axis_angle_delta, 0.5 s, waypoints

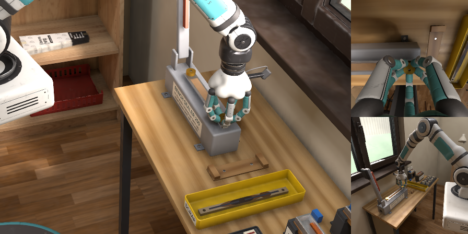R 566 -252 108, 0 1 -100, -94 -33 0, 20, tips 0 -18 145, 17 -6 145, 11 14 145, -11 14 145, -18 -7 146. Base. Camera -294 -1063 1051, 50 59 -63, 80 -60 7

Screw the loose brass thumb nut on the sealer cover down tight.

position: 0.0 0.0 0.1; rotation: -0.01 0.01 -1.00 28.9; gripper: 2.3; thumb: 0.0 -0.1 0.0; index: 0.2 -0.1 0.0; middle: 0.1 0.1 0.0; ring: -0.1 0.2 0.0; little: -0.1 0.0 0.0
base: 0.0 0.0 0.0
